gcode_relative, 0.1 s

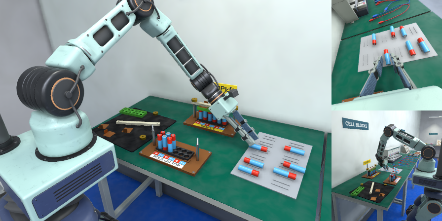R 552 -297 828, 4 -74 -67, -100 -6 0, 29. Base. Camera -180 -523 1300, 68 59 -44, 63 -78 -6

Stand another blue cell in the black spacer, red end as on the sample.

G91 G1 X-0.2 Y0.6 Z-3.9
